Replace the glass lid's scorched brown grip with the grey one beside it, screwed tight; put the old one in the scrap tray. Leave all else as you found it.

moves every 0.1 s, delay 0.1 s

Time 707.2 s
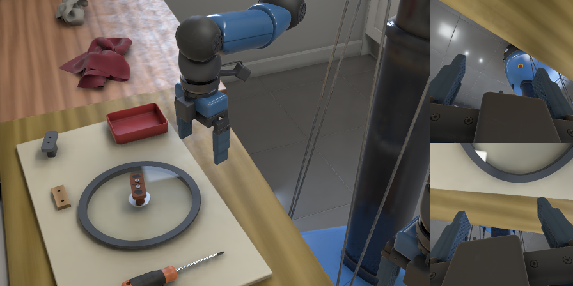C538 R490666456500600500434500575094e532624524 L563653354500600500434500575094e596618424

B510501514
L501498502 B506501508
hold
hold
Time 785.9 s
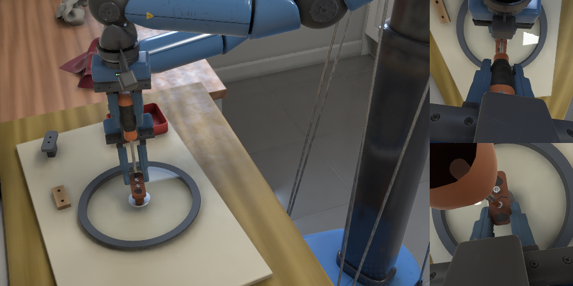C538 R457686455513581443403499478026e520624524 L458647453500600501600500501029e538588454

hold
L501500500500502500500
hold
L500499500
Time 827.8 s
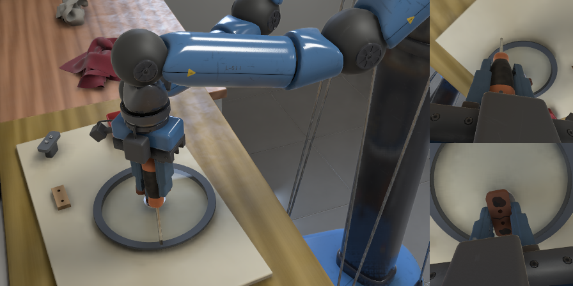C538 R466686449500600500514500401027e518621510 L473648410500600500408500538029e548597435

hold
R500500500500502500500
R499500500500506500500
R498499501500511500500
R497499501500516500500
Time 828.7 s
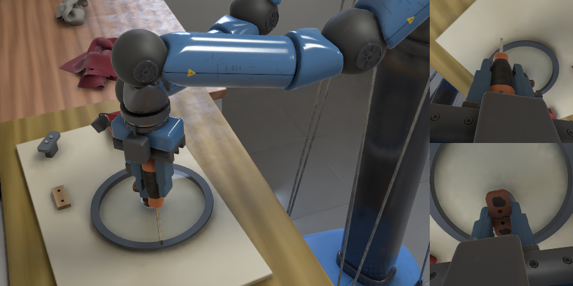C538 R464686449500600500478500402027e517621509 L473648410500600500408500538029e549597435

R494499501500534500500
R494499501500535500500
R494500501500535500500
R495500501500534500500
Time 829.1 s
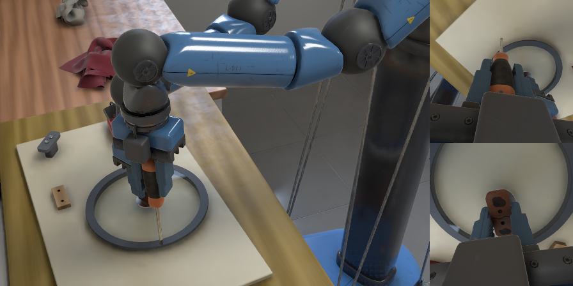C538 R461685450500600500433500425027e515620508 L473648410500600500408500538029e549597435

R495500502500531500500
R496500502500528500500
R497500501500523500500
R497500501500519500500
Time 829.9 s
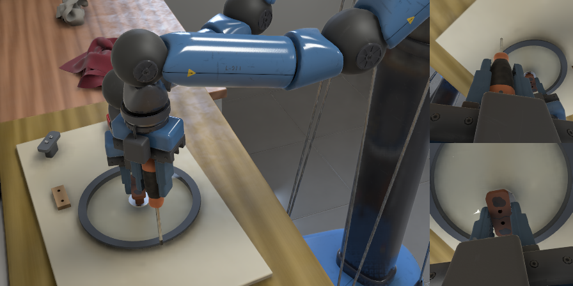C538 R458685450500600500401500483027e513619508 L473648410500600500408500538029e549597435

hold
R500499500500498500500
hold
hold
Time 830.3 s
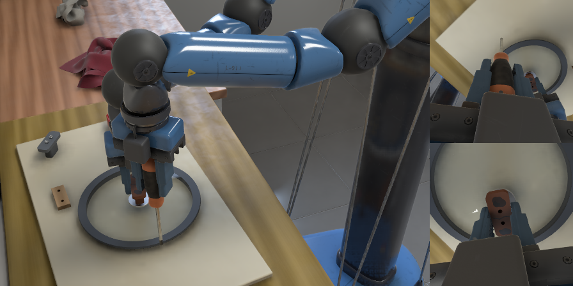C538 R458685450500600500402500479027e513619508 L473648410500600500408500538029e549597435

R501499500
R501497500
R501494500
R500491500
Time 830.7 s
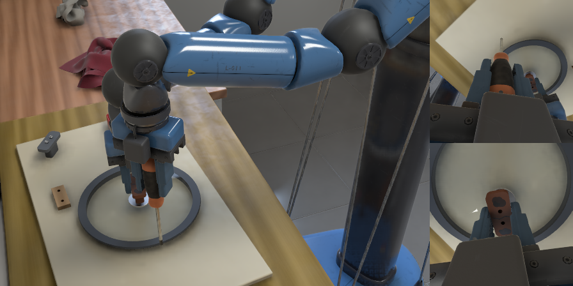C538 R458684450500600500402500478027e513619508 L473648410500600500408500538029e548597435

R500489501
R500488501
R500487500
R501487500
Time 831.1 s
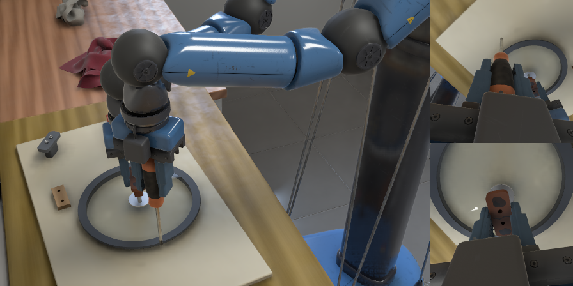C538 R458680450500600500402500478027e514620508 L473648410500600500408500538029e549597435

R501489500
R500491500
hold
hold
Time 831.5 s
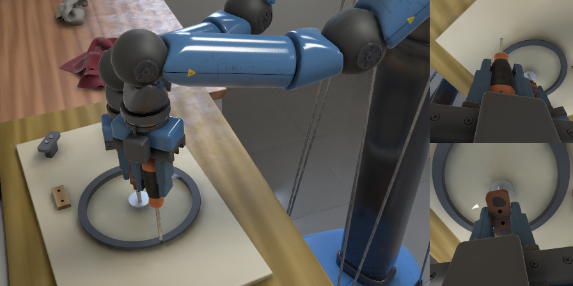C538 R458675450500600500402500478027e514620508 L473648410500600500408500538029e548597435

hold
R499499511500501500500
R498499524500503500500
R497500537500504500500
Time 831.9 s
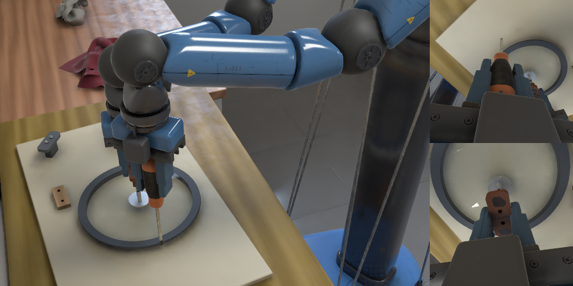C538 R457675453500600500402500480027e514620509 L473648410500600501408500538029e549597435

R496500545500504501500
R495500549500504500500
R495500550500505500500
R495501550501505500500
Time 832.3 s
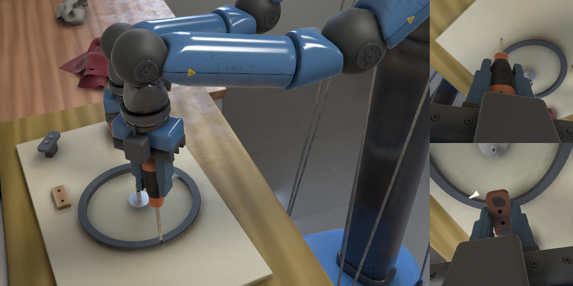C538 R455675473500600499401500486027e519623519 L473648411500600500408500538029e549597435

R495502550501505500500
R494504550501505500500
R494505549500505500500
R495505548500505500500
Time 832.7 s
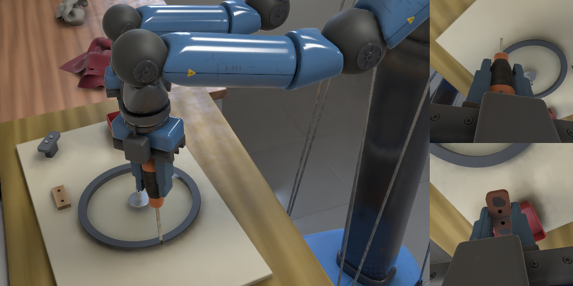C538 R453677495500600499400500494027e525625527 L473648410500600501408500538029e549597435

R495505545501504501500
R497504536501503501500
R497502524501502500500
R498501512
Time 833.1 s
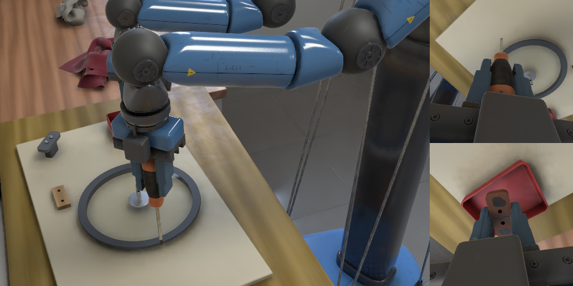C538 R451679513500600499400500500027e528626531 L473648411500600500408500538029e549597435

R500500503500501500500
R500500500
hold
R500501500 L500499502
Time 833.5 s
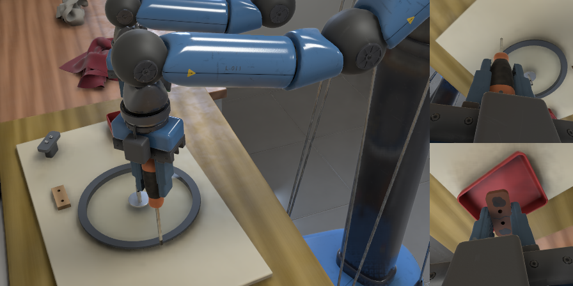C538 R450679515500600499400500501027e528626531 L473648410500600500408500538029e549597435

R501507501 L502498512500503500500
R500514501 L503497524500506500500
R500517502 L504496536500509500500
R500517502 L505495545500511500500
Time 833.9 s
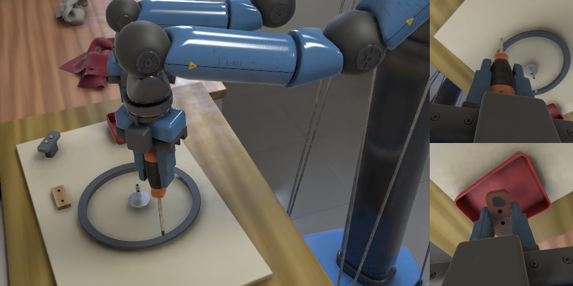C538 R450683515500600500400500501027e528626531 L473647417500600500410500544029e550599437

R500513502 L506495549500512500500
R500509501 L506495546500512500500
R500506500 L505496536500509500500
R500504500 L503497525500506500500
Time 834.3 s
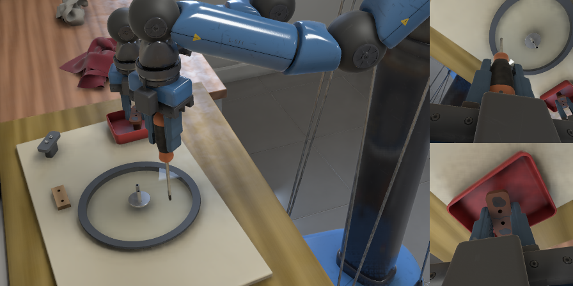C538 R450689516500600499400500501027e528626531 L476645438500600500419500559029e553604447

L502498512
L501500503
hold
hold
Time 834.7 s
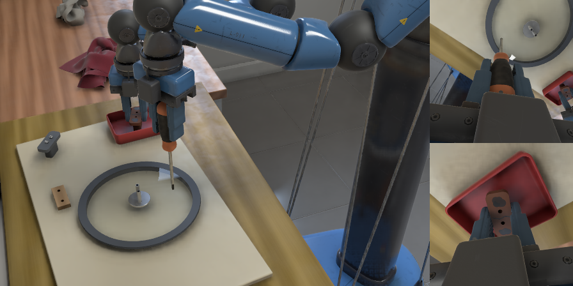C538 R450690516500600500400500501027e528626531 L476645442500600500422500562029e554605450

hold
hold
L500499500
hold
hold
R500500500500500500514 L500499500
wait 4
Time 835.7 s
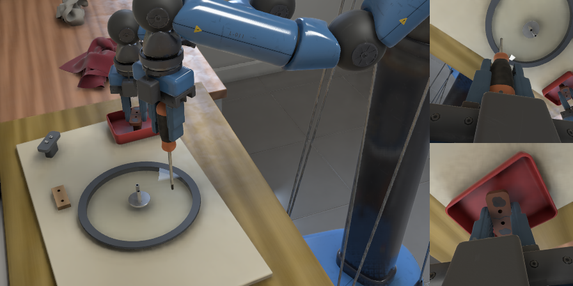C538 R450690515500600500400500501031e528626531 L476645442500600500422500562029e554605450

hold
R501494500
R501484500
R493479498497501501500
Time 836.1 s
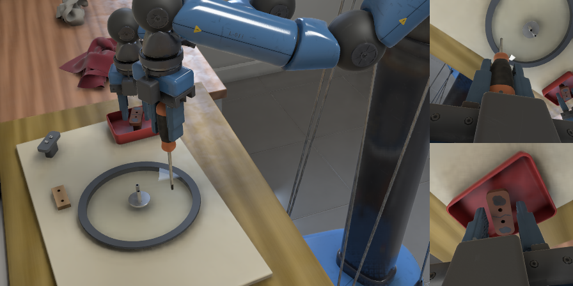C538 R450688515500600499400500501041e528626531 L476645442500600500422500562029e554605450

R481481495492502501500
R467487491487504501500
R457494489483506502500
R451499488480507503500
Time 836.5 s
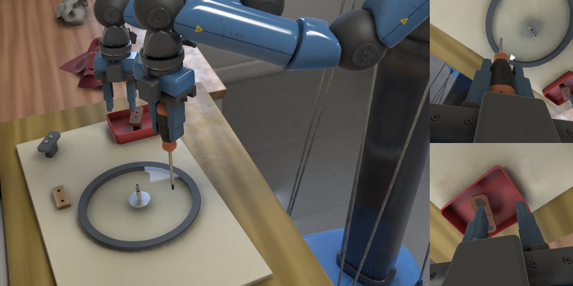C538 R440681512498599485400499505041e522625531 L476645442500600500422500562029e554605450

R450500488479508503500
R451498488480508503500
R453497488481507503500
R460498490483506503500
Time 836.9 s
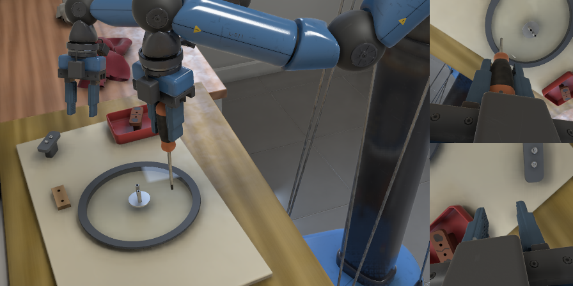C538 R418681507491590456401499517041e505620532 L476645442500600500422500562029e554605450

R469498493487505502500
R481499496492503501500
hold
hold
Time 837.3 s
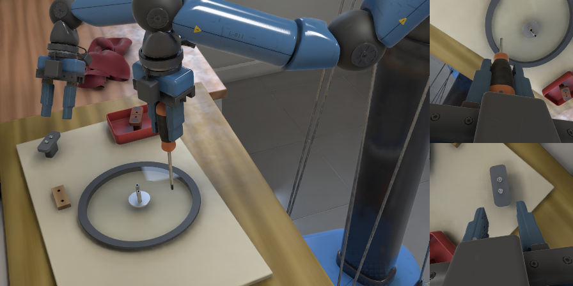C538 R406680504487581443403501523041e492614535 L476645442500600500422500562029e554605450

R501499500
hold
R499503498
R498510494
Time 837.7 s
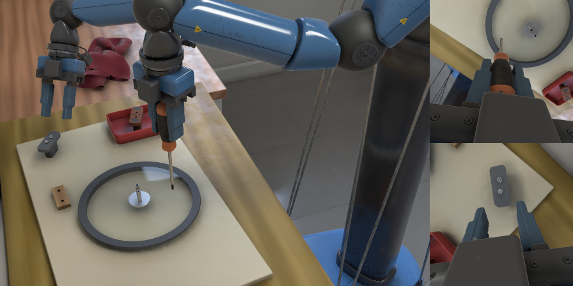C538 R406680504487581443403500523041e492614535 L476645442500600500422500562029e554605450

R498515491
R498517490
R498516490500501501500
R499514492
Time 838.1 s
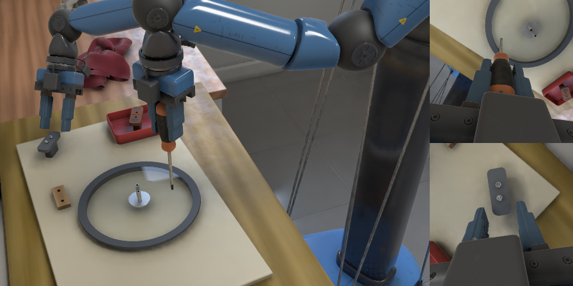C538 R405687500487581443403500523041e489612533 L476645442500600500422500562029e554605450

R500511494
hold
hold
hold
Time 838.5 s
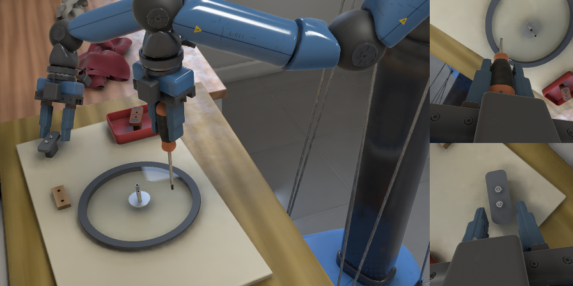C538 R405691498486581443403500524041e486610532 L476645442500600500422500562029e554605450

R500500500500500500460
hold
R500499500
hold
hold
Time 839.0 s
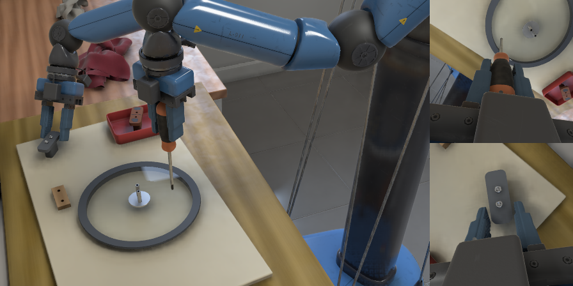C538 R405691498486581443403500524028e486610532 L476645442500600500422500562029e554605450

hold
R501494500
R501484500
R500478500
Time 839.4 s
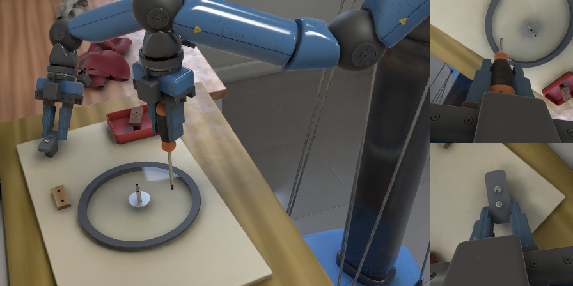C538 R405690498486581443403500524026e487611532 L476645442500600500422500562029e554605450

R500477500
R501483500
R500492500
R500498500
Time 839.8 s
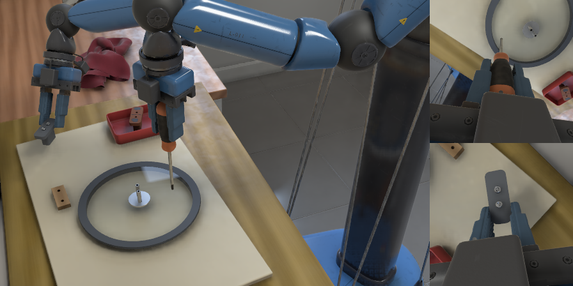C538 R405681498486581443403499524026e491613532 L476645442500600500422500562029e554605450

hold
hold
R510498492500498500500
R521495484500495500500
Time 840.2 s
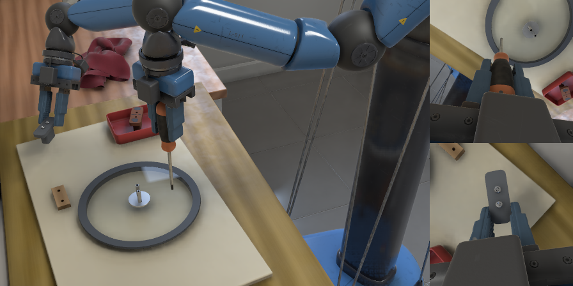C538 R405681498486581443403500524026e491613532 L476645442500600500422500562029e554605450

R530492476500492500500
R537490469500490500500
R541491466500489500500
R541492466500488500500
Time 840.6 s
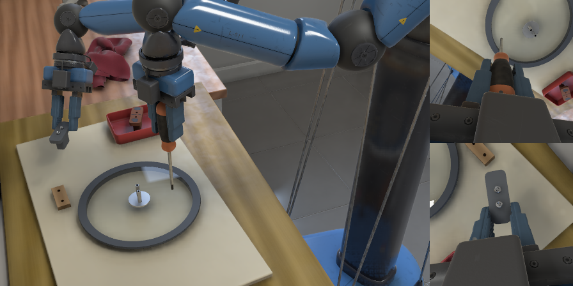C538 R417678488492581442401499513026e501618529 L476645442500600500422500562029e554605450

R541493467499488499500
R542495467499489499500
R542497466499489500500
R541499466500488500500
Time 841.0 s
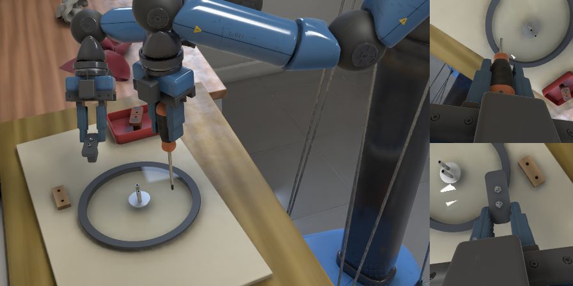C538 R435675473502581442400500496026e512622527 L476645442500600500422500562029e554605450

R540500468500489500500
R537500470499490499500
R526504477499493499500
R514507485500496500500
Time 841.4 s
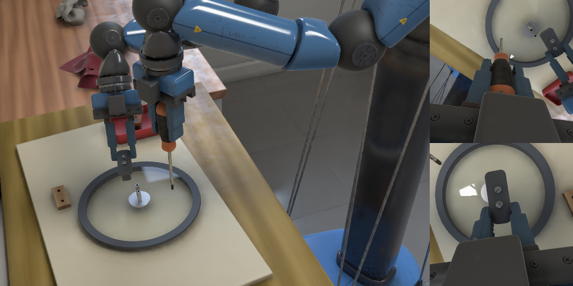C538 R453675459512581443402500479026e519624525 L476645442500600500422500562029e554605450

R506505493
R502501498
hold
hold
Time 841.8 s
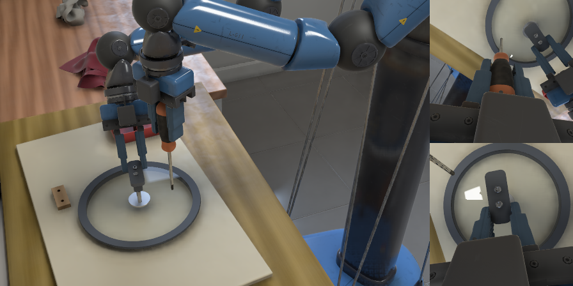C538 R457677455514581443403500476026e520624524 L476645442500600500422500562029e554605450

R500501500
R500502500
R500502500
R500502501
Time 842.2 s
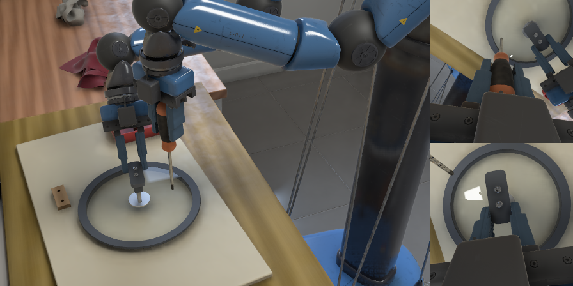C538 R457678455514581443403500476026e520624524 L476645442500600500422500562029e554605450

R500503501
R500503500
R500502500
R500501500
